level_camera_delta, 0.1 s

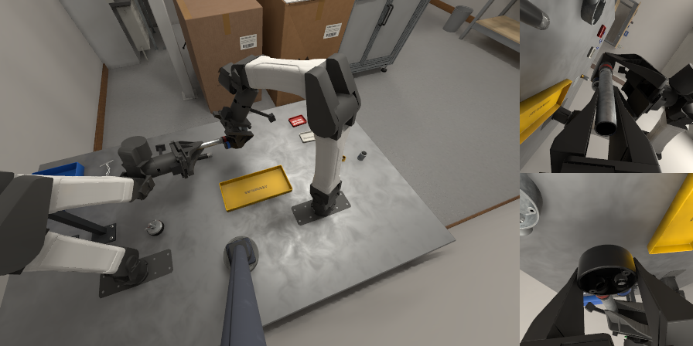R -82 533 459, -45 85 -27, 51 -1 -86, 64. L -200 510 411, 85 19 50, 1 -94 33, 19. Camera 630, 0 86 51, 100 0 0

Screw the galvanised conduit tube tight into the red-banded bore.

R501500500500500500490 L500498500530506518516
